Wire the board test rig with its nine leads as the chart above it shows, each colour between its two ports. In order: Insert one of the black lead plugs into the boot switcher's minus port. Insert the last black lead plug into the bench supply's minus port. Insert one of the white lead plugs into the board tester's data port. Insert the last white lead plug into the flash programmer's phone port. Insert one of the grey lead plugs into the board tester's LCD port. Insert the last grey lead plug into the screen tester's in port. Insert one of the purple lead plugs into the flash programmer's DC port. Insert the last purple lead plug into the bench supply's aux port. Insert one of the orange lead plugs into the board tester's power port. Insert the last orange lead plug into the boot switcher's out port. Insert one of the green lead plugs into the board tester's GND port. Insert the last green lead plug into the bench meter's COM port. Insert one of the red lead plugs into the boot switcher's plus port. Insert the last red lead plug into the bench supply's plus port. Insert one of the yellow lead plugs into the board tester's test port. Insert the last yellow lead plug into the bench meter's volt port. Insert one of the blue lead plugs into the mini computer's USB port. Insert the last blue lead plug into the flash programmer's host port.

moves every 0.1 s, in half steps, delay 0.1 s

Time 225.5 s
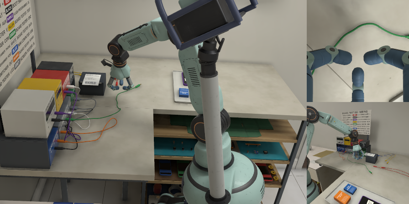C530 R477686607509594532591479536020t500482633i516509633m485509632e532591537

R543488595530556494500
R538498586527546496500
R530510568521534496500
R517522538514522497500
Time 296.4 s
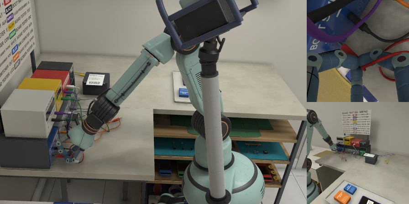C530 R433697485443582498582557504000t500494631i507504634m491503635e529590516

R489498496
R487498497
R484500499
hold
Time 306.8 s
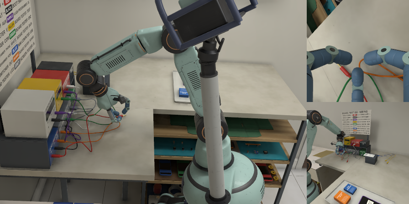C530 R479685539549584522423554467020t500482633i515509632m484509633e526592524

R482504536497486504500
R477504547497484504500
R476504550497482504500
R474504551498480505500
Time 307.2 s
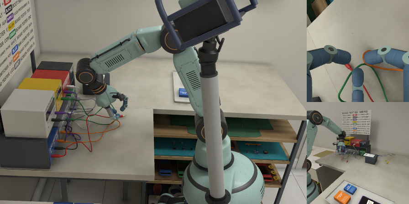C530 R475686547546586524425552459022t500480633i516509633m483510633e524593526

R476504550500480504500
R477504547500482504500
R480504541498486505500
R489502523499492503500
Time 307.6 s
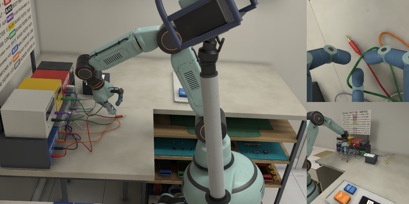C530 R470687558539587529430549448023t500480633i516509633m483510633e523594528

hold
R500500500
hold
R503502501
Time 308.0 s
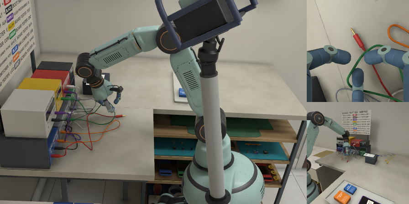C530 R469687560538588530431548446023t500480633i516509633m483510633e523594528

R513514509500504500500
R527530518500508500500
R534538523500512500500
R537542524500514500500
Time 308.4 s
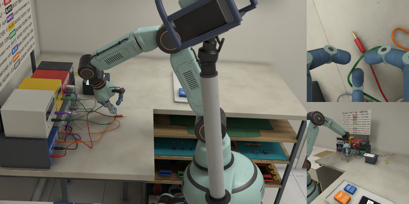C530 R473691562539588528429548449023t500480633i516509633m483510633e523594530

R530540519500512500500
R521536514500508500500
R511532508
R504526503
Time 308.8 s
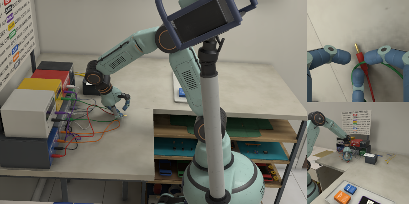C530 R479700566541588525425548454023t500480633i516509633m483511633e522595531

R493520499m499500501
R487516496
R479512493m498505505
R479510493m496506506
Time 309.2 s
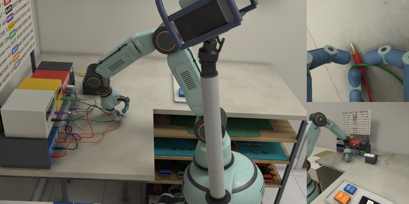C530 R476702565540588526425548454020t500480633i516509633m485505629e519597532

R482510496i501502500m498505504
R487514497m498505503
Ri501505501m498507503
Ri502506502m496508504
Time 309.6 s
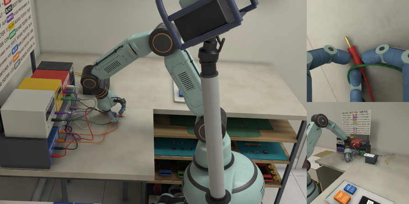C530 R474703564541588525425548455020t500480633i517505631m484505631e517598532

Rt500501500m496509505
Ri502507503m496510505
Ri496504503m503505504
R496512497i496503502m504502502
R496514497i495502502m505502502
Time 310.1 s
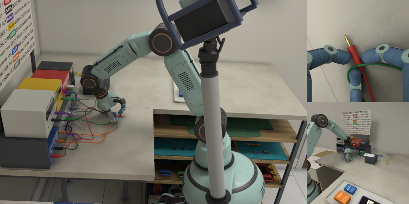C530 R473703564541588525425548454018t500480633i515504631m486504632e517598532

Ri495502501m505501501
R500514500t500501500i495502501m501504501
Ri495502501
Ri495502501
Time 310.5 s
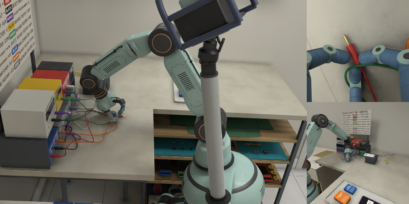C530 R473703564541588525425548454014t500479633i512503632m488503632e517598532

Ri495501501
Rt500503499i497502499m504502499
Rt500505498i495501498m506501498
R501512502
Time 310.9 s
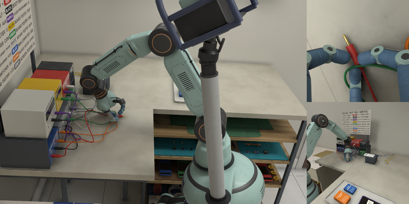C530 R473703564541588525425548454014t500480632i512502632m488503631e517598532

R500506500
R500500500
R500492500
R500480500t500503500i493500497m506500498
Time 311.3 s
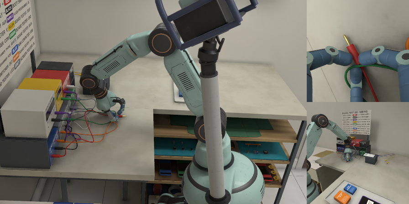C530 R473702564541588525425548454010t500484631i511504632m490504631e517598532

R500468500t500503499i493498496m506499497
R500464500t500503499i492498495m507498496
R500462500t500503499i490497495m508497496
R500466500t500503499i490497494m509497495
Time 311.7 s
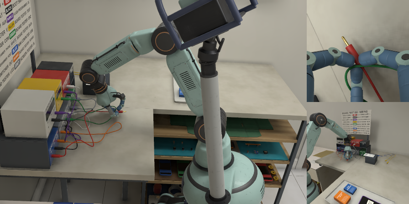C530 R473695564541588525425548454008t500487630i511504633m490503632e520595531

R500480500t500503499i489496493m510497494
Rt500503499i489496493
Rm511497494
hold
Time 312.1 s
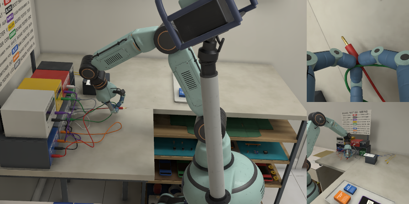C530 R473692564541588525425548454006t500489629i511503633m490503632e521595531

Ri488496492
Rt500502499m511497493
R506506495500504500500
R519514488500510500500t500502500
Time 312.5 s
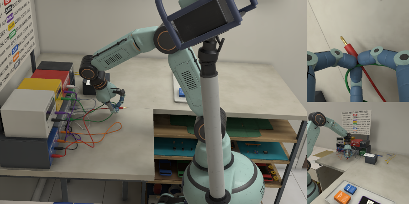C530 R474693564541588525424548456005t500489629i510503633m490503633e521595531

R528520484500512500500t500502500i488496492
R530522483500514500500m511496493
R522524487500512500500t500503499i487496491m512496492
R514526493500508500500i488496492
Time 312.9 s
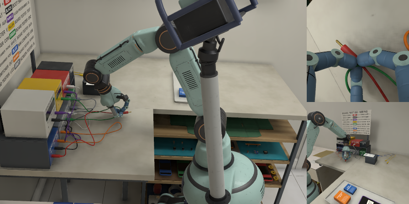C530 R479698560543588521421548463003t500490629i508502633m491502632e523594530

R507526496t500503499m512496492
R504524498
R500518500t500503499
Rt500503499i487496491m513496491
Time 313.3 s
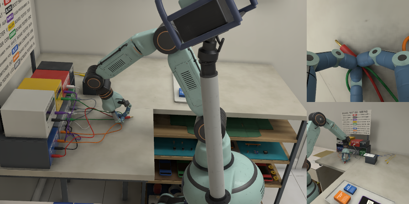C530 R480703560544588520420548464002t500491629i508502633m491502633e521595531

Rt500503499
Rm513495491
hold
Ri488496491m512496491
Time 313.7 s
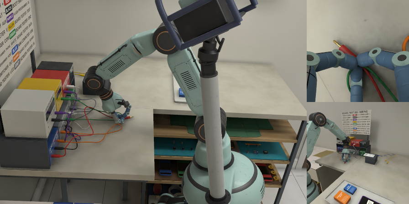C530 R480703560544588520420548464001t500491629i508502633m491502633e521595531

Rt500496501i497501495m504500495
Rt500487504i509508499m492507499
Rt500482504i516512500m485511500
Rt500483504i517512501m483511501
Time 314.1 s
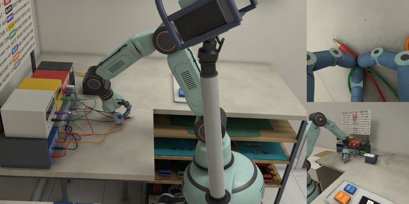C530 R480703560544588520420548464018t500480632i514507631m486507631e521595531

Rt500492501i513509501m485510501
Ri510507502m489508501
R500504500i508506502m491507502
Ri507505503
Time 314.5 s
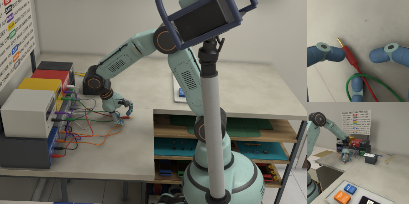C530 R480702560544588520420548464041t500472633i524513630m474514630e521595531

Ri506505503m495505503
Ri505505504m496505504
Ri504505504m497504504
Rm497504504
Ri503505504m498504504
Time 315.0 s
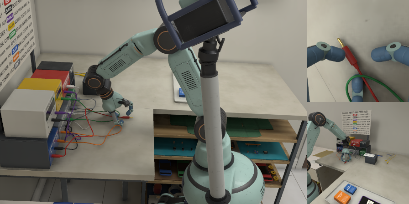C530 R480702560543588520420548464042t500472633i526514631m473515631e521595531

Ri503505504m498504504
hold
Rm499504504
Ri502505504
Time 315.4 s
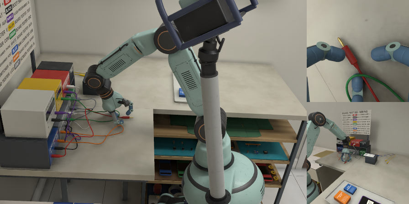C530 R480702560543588520420547464042t500472633i526514633m474514632e521595531

Rm499504504
Rm500504503
hold
Ri501505502
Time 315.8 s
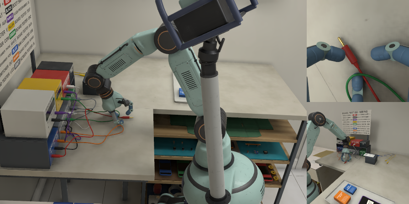C530 R480701560543588520420547464042t500472633i526514634m474514634e521595531

hold
R500510500i501506502m501504502
R488506499i500506502
R476500496
R470490495i500506501m500504501
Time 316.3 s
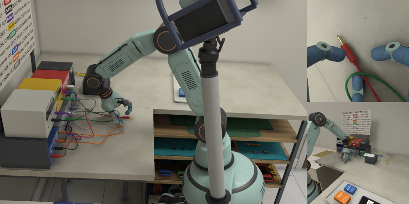C530 R478701560543588520420548464042t500472633i525516634m476516634e520596531

R471482496m500502500
R476470496i500498499m500498499
R479460497i499495498m500497498
R480460496m500497498
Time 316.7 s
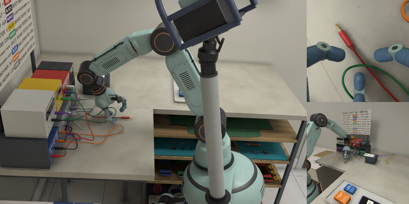C530 R472695559544588520420548464042t500472633i525517634m476516634e519596530

R485466496
R491482500
R498496501
hold
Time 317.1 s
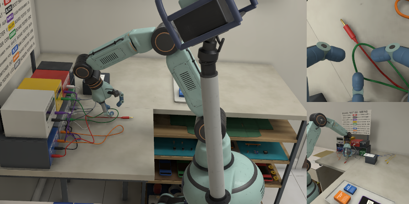C530 R470690559544588520420548464040t500472633i524515633m476514633e519596530

hold
hold
R509494504501508497500t500504500i497498500m503498500
R520490508501516497500t500505500i496497500m504497500
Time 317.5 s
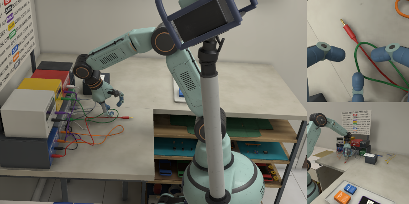C530 R471690559545587519420549466039t500473633i524514633m476514633e519596530

R525488510501518497500t500505500i496497500m504497500
R523488511502516495500t500503500i495497500m504498500
R514494506500510496500t500503500i495497500m504498500
Rt500503500m504498500
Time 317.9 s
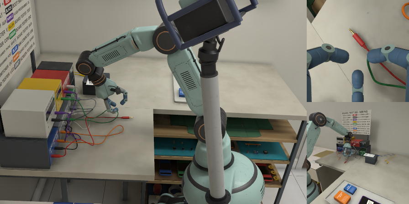C530 R475688561549586514418551475027t500478633i518511633m481511633e520595531

R500500500t500499499i499499499m501500499
Rt500504497i493496496m507496496
R501502502t500499500i499500500m501500500
R513516503500502500500t500504498i494497497m506497497
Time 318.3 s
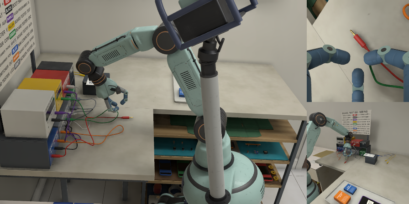C530 R476688561549586514418551475018t500481631i514508631m486508631e520596531

R525530505500504500500t500500501i503502502m498501502
R532540506500506500500t500501501
R533542508
R523538506500502500500m498501501
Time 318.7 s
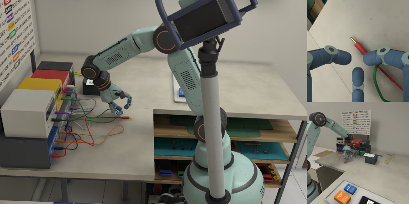C530 R482696562550586513417551478020t500481632i516509632m485509632e521595532

R513532503500502500500
R505528502
R501522502
R493514499
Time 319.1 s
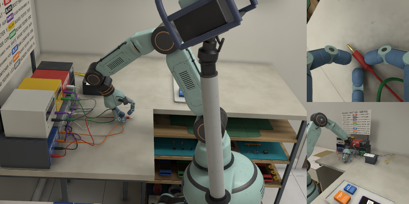C530 R484702563550586512417551479021t500481633i516510633m484509632e519597533

R485508496
R484510499
R488514499
Rm499505502
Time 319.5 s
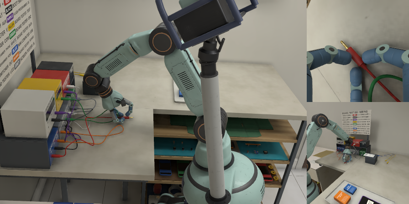C530 R481703562550586512417551479019t500481633i517505631m485504631e517598534

Ri501505502m498506503
R497512499502500499500i501506502m498507503
hold
Ri501507503m497508504
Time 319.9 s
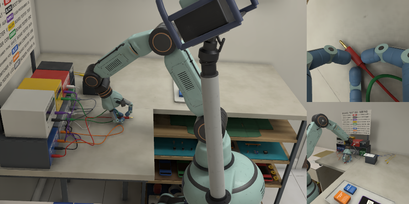C530 R481703562549586513416551479019t500481632i517504631m485504631e517598533

Ri495505502m504505503
Ri495503502m504503502
R497514499m505502501
Ri494502501m506501501
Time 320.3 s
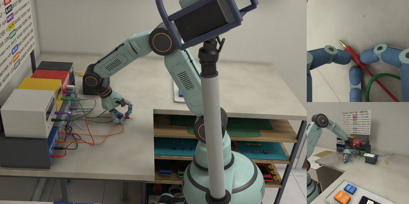C530 R481703562549586513416551479016t500481632i515503632m486503632e517598533

Ri494502501
Ri494502500m506501500
Ri494502500m506501500
R503514501t500502500i496503499m504502499
Rt500504499i493502497m506501497
hold
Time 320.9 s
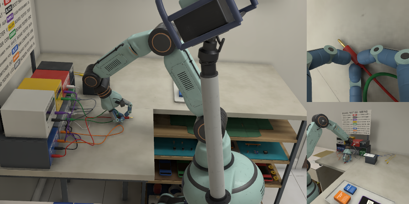C530 R480703562549586513416551479011t500482631i512501632m489501632e517598533

R503512501
R503508501t500503499
R503502501t500503499i492501496m507500496
R503492501
R503480501t500503500i491499495m509499495
R500470500t500503499i491498494m509499494
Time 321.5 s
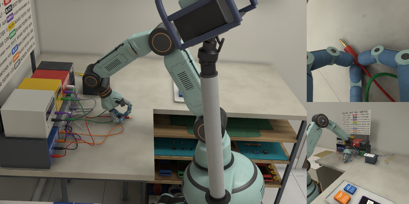C530 R481702562550586513417551479009t500485630i511503632m490502632e518597533

R500464500i490498494m510498494
R500462500i489497493m511498493
R500466500t500502499i488497492m512497492
R500480500t500504498i486496491m514496491
